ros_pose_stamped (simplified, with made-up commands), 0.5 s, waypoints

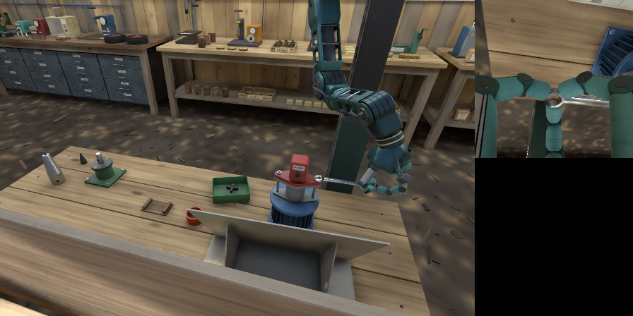R -175 409 196, 6 -1 -100, 96 -29 6, 13, tips 0 -13 134, 13 7 134, -15 8 135. Base. Camera -11 1066 692, 29 -78 -56, -94 -34 -1
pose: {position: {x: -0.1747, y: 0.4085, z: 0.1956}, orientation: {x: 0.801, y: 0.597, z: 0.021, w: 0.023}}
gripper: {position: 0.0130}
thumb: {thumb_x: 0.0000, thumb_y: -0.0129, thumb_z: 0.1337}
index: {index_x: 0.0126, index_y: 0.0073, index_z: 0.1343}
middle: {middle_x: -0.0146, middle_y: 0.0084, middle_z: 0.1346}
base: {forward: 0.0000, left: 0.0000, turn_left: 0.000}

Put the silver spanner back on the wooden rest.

pose: {position: {x: -0.1727, y: 0.4343, z: 0.1964}, orientation: {x: 0.840, y: 0.541, z: 0.020, w: 0.021}}
gripper: {position: 0.0000}
thumb: {thumb_x: -0.0010, thumb_y: -0.0059, thumb_z: 0.1307}
index: {index_x: -0.0122, index_y: -0.0006, index_z: 0.1124}
middle: {middle_x: 0.0146, middle_y: 0.0013, middle_z: 0.1104}
